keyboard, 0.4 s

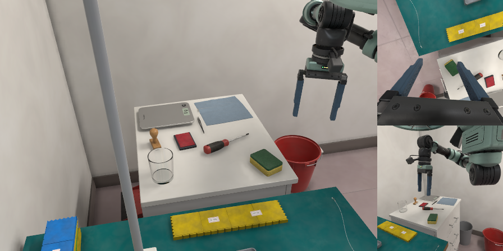R 299 461 755, -7 99 -9, -98 -5 21, 80. Camera 742, -3 54 84, 100 5 0

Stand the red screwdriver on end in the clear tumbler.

> a7 f3 w7 e1
